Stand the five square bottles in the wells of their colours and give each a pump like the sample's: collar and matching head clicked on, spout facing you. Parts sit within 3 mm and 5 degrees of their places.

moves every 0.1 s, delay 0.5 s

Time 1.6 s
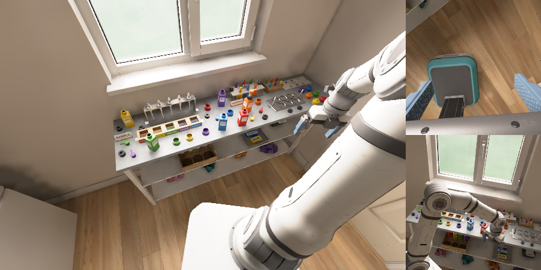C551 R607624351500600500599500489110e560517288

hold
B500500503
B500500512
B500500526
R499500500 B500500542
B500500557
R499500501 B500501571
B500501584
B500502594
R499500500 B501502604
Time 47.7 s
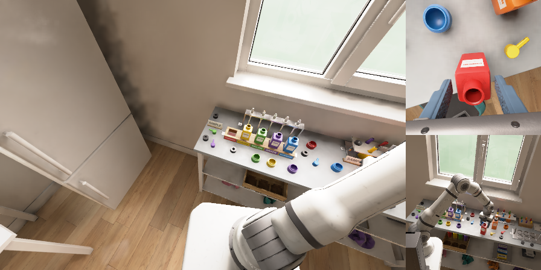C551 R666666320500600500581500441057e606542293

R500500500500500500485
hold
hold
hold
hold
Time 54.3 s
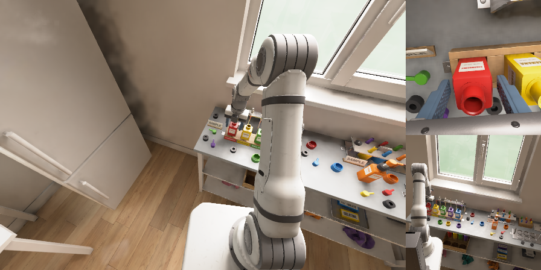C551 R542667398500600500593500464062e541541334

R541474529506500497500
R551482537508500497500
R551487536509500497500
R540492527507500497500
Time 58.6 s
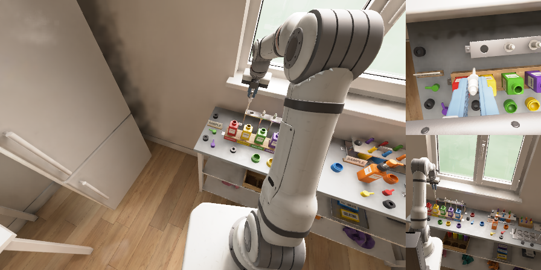C551 R553622406507598517593499464013e543524311

hold
R500500500
hold
hold
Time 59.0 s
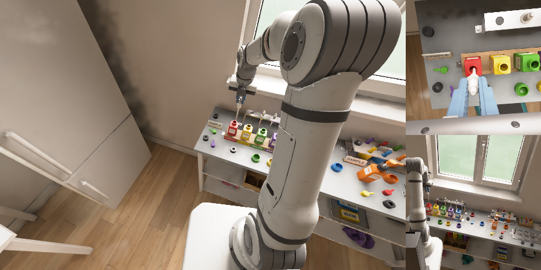C551 R543623399507598516593500464013e540522307

R500510499
R500521499
R500531499
R500534500
R500537499
R500536500
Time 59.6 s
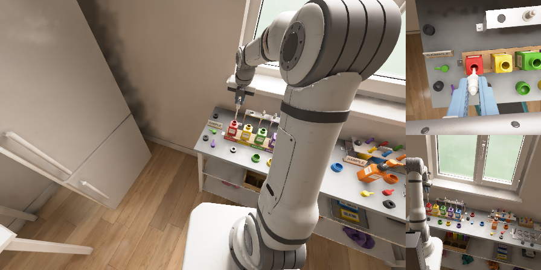C551 R542623399507598516593500464013e540523308

R500531499
R500524499
R500517499
R500513500
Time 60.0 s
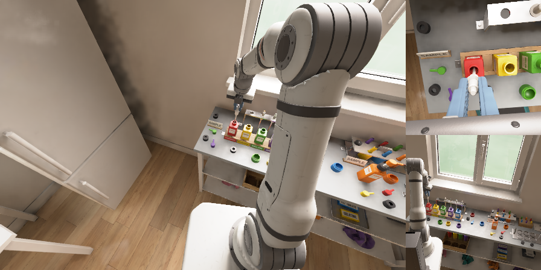C551 R542635398507599516593500464013e540525312

R500510500
R500509500
hold
hold
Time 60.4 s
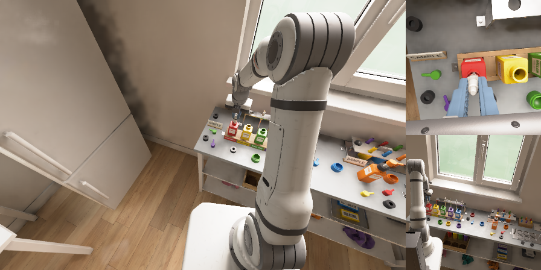C551 R542649398507599516593500464013e540530320

R500500500
hold
R500500500500500500518
hold
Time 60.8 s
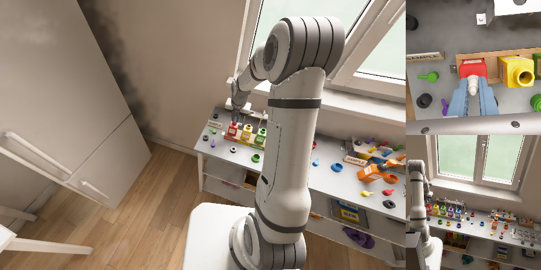C551 R542653398506599516593500464013e540531322

hold
hold
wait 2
R500497500
R500487500
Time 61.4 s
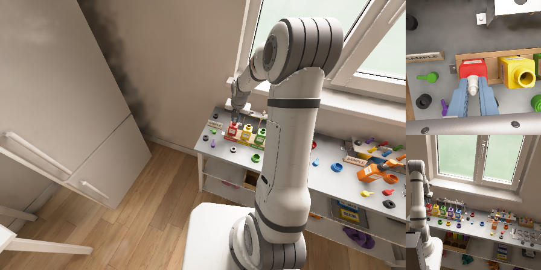C551 R542653398506598516593500464017e540531322

R501477500
R502473500
R509475503
R536485512
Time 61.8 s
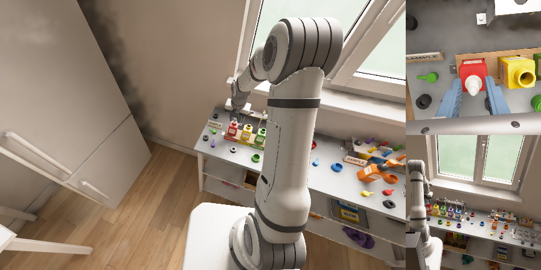C551 R542653398507599516593500464031e540531322

R564494522
R575501524
R568504522
R556508518
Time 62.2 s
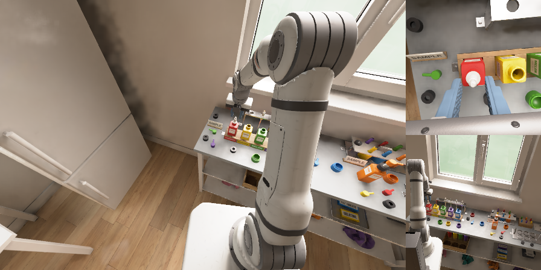C551 R544643399507598516593500464031e541528317

R545514515
R527521509
R509524503
R500522500
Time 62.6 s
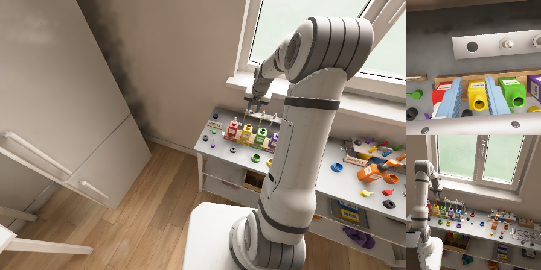C551 R571642408506599516593500464031e552533323

R499519500
R500512500
hold
hold
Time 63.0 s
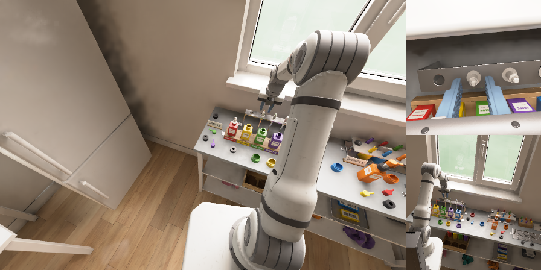C551 R583649412506599516593500464031e559538328

hold
R500499500500500500479
hold
hold
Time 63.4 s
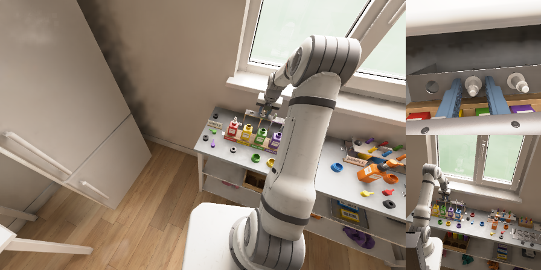C551 R583655412507599516593500464031e560541331

hold
hold
hold
R500499499500500500496
R500491499
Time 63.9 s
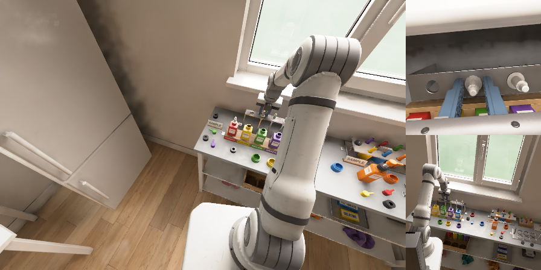C551 R583655412507599516593500464017e560541331

R500480500
R500465500
R500454500
R500448500
R500448500
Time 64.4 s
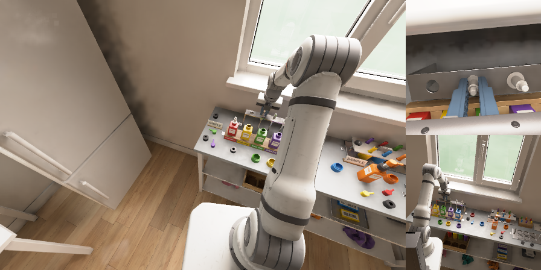C551 R583655412507599516593500464013e560541331

R498458499
R494470495
R477483480
R460491465
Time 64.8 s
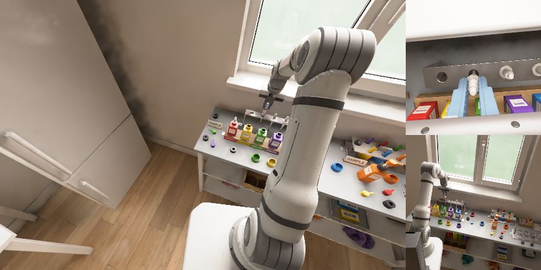C551 R583636412507598516593500464013e558534324

R453496459
R459499464
R472503474
R482505483
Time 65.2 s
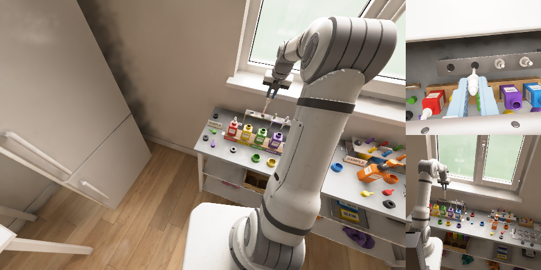C551 R581623410507598516593500464013e556530319

R490504491
R496501497
R499500500
hold
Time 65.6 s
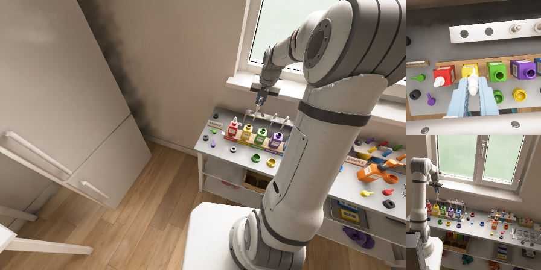C551 R564622395507598516593499464013e548522305

hold
R499510499
R499520498
R499529499
R500533500
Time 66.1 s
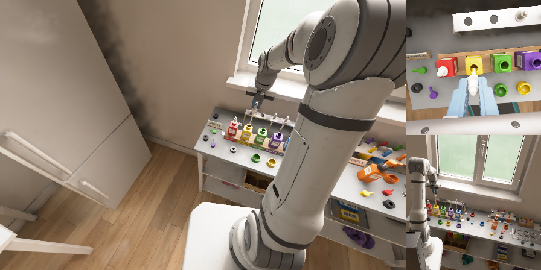C551 R560623392507599516593500464013e546520302

R500537500
R500537500
R500531499
R500524499
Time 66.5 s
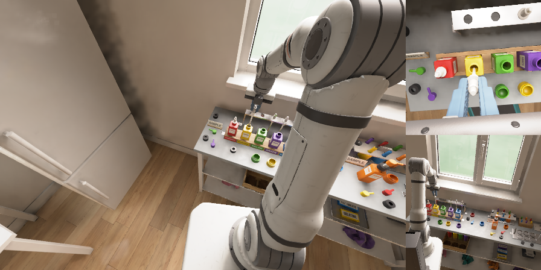C551 R560630391507599516593500464013e546522305

R500517500
R500513500
R500511500
R500509499
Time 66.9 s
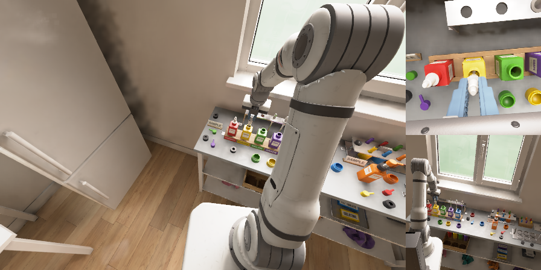C551 R560644391506599516593500464013e547525312

hold
hold
R500500500
hold
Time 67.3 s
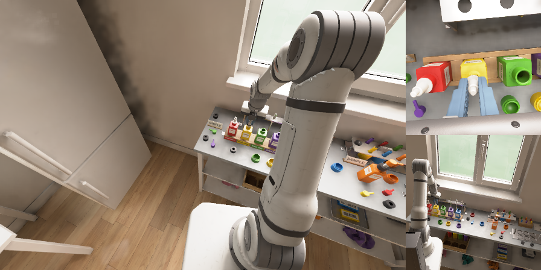C551 R560651391507599516593500464013e548528316

R500500500500500500518
hold
hold
hold
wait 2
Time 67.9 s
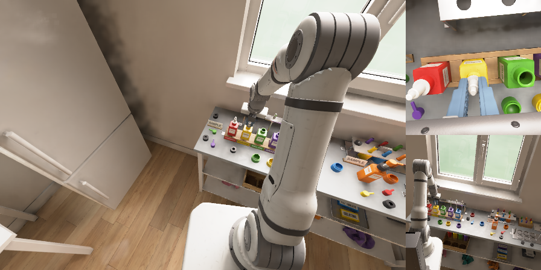C551 R560653391507599516593500464013e548529318

R500498500
R500489500
R500478500
R502472500
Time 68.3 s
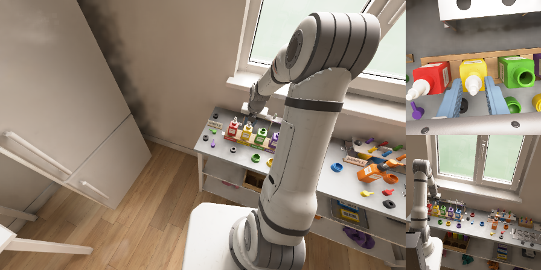C551 R560653391507599516593500464031e548529318

R508474503
R533484514
R558494524
R567501527
R562504525
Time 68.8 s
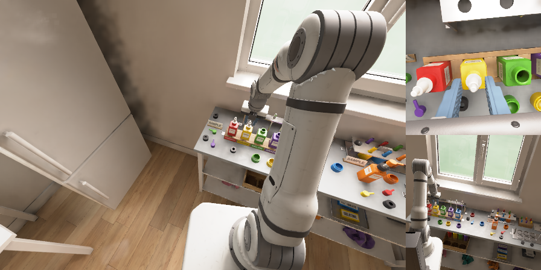C551 R560647391507598516593500464031e547526313

R552508521
R542514517
R525520510
R508524503
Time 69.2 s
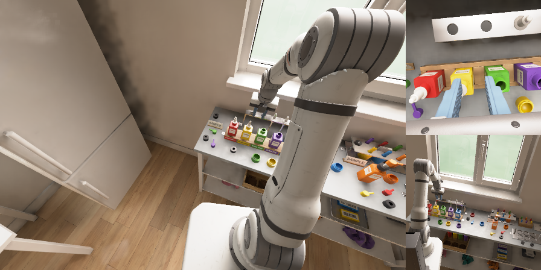C551 R576642398506599516593500464031e556529317

R500523500
R499520499
R500511500
hold
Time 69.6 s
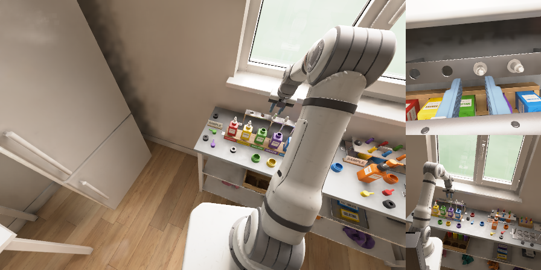C551 R596646406506599516593500464031e565538325

hold
hold
hold
R499500500500500500479
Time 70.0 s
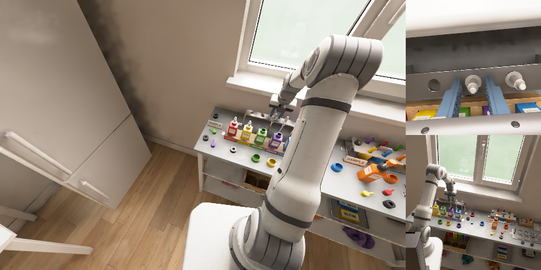C551 R597655406506599516593500464031e566541328

hold
hold
hold
hold
hold
